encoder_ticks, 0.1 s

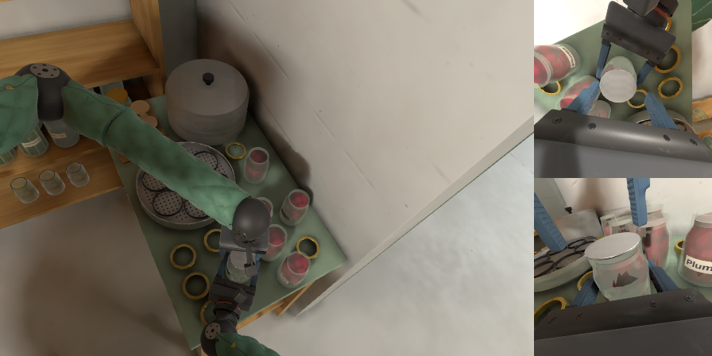R joints 66 40 -121 115 -44 -66 -62, 672 -61 882, 90 40 -17, 41 -91 0, 77. L joints 73 25 -94 106 72 -84 117, 662 -55 959, 0 0 -100, -56 83 0, 80. Torso joints 836. Base. Camera 374 -191 1811, 51 22 -83, 60 -78 16
2798,2503,676,3355,1546,1297,1346,77,2884,2328,978,3256,2864,1094,3382,80,836,0,0,2048

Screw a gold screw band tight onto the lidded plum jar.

2799,2504,677,3356,1547,1297,1346,68,2890,2376,974,3312,2865,1092,3389,83,834,0,0,2048
